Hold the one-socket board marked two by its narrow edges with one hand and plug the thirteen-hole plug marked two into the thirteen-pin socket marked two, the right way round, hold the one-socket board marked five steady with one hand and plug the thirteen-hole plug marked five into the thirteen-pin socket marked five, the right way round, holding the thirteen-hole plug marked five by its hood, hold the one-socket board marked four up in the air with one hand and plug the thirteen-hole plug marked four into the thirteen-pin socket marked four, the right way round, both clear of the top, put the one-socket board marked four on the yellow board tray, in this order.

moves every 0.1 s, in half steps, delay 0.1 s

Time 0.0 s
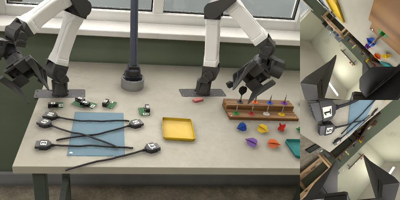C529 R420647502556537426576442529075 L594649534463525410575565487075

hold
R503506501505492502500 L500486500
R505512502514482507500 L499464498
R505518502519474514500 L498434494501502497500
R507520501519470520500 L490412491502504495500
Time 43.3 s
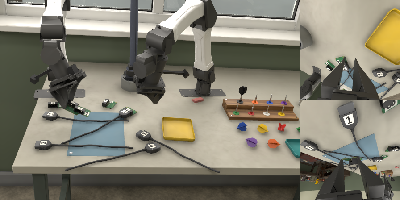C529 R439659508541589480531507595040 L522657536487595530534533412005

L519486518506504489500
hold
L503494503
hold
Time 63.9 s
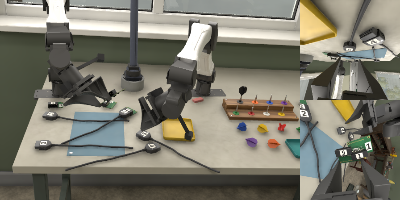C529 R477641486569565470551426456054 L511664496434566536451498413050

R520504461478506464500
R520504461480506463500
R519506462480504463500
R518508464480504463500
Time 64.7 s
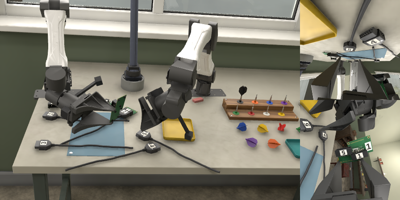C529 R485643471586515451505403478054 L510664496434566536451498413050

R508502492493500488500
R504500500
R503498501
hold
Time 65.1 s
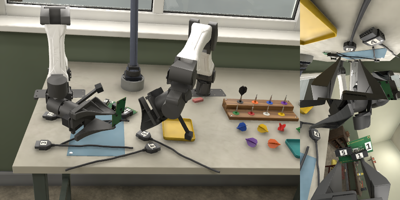C529 R486643469586507450497402482054 L510664496434566536451498413050

L502506499504500500497
L503516501511500500500
L502528499514498503500
L502536499514498503500
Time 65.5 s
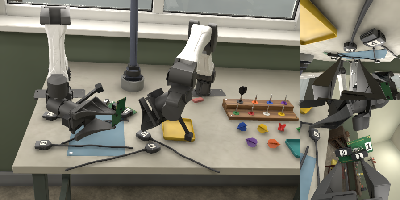C529 R486643469586507450497402482054 L511665496434565538451502413047

L502536499512498502500
L500530500
L500524500504500500500
L502518499
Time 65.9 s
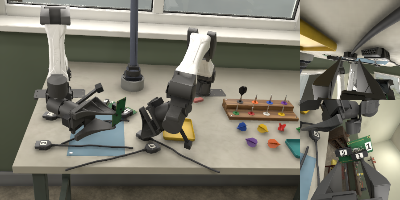C529 R486643469586507450497402482054 L511671496433562542452507413047

L502516499
L500508500501500502460
L500506500501500502460
L500506500502498499462
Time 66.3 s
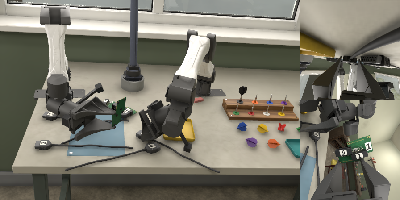C529 R486643469586507450497402482054 L511673496433561542452508413037

hold
L502490499498500494500
L499466498489500483500
L497440497485498474500
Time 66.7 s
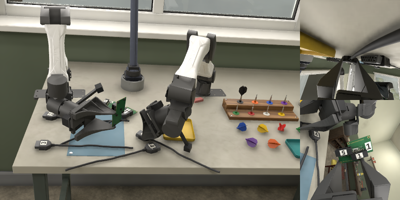C529 R486643469586507450497402482054 L511672496435563542452509413036

L491422499482492473500
L491426499489482479500
L494444500500472489500
L496460500509464496500
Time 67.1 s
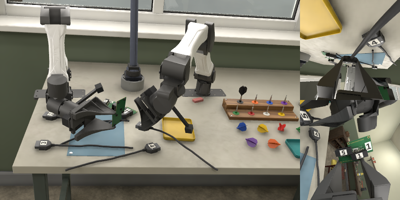C529 R486643469586507450497402482054 L510660496444576531461509408036

L493470503512464502500
L492470501510462504500
L494468500511460506500
L495466498511460506500
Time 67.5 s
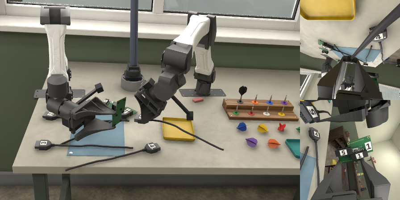C529 R486643469586507450497402482054 L509655496436574522485517402036

L493468499512462508500
L494472500514464507500
L494474500519466509500
L494474500520466511500
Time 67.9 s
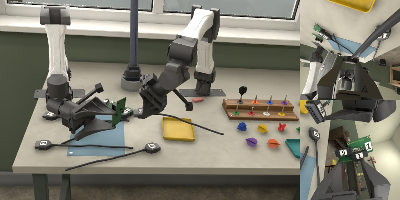C529 R486643469586507450497402482054 L507650496429569512510526404036

L493474499519466514500
L493474499519468514500
L495474498518468516500
L496476500518468516500
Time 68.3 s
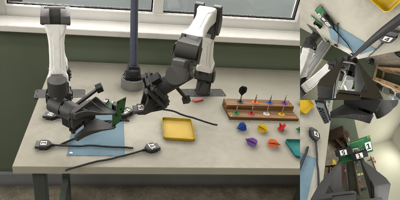C529 R486643469586507450497402482054 L506646496422562504528540413036

L496476500520470516500
L493478499524472516500
L494482500527474517500
L494484502527476519500
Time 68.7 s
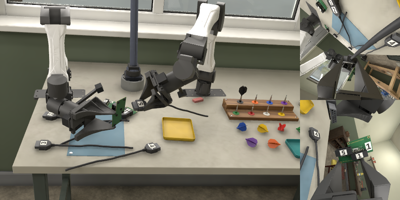C529 R486643469586507450497402482054 L505643495416553495540556427036

L496482500525476522500
L495482498523476523500
L495484498523478523500
L494486500525480524500
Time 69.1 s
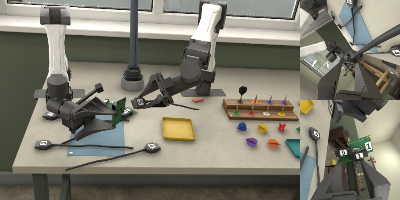C529 R486643469586507450497402482054 L504641495410543489541573445036

L494488502529484523500
L494490502531488522500
L495490498531488522500
L495496498532488524500
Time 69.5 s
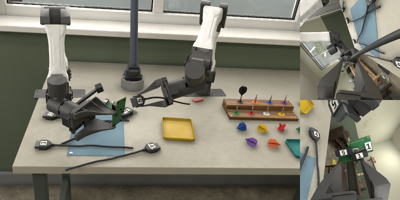C529 R486643469586507450497402482054 L502639495406531486534587466036

L496500500532488524500
L494502502532490524500
L494502502533494523500
L496506502535498522500
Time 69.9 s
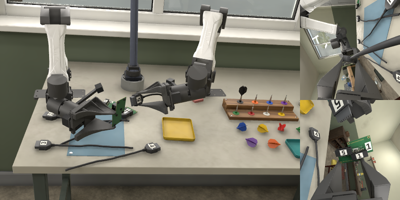C529 R486643469586507450497402482054 L501639495403519484521597487036

L496508502535500522500
L493510499535500522500
L486510493535498520500
L479510487528498514500
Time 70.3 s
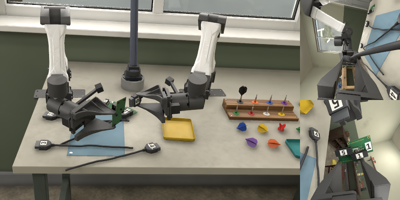C529 R486643469586507450497402482054 L500640494401508486506599511036

L469508487516500508500
L469504489
L482500493
hold
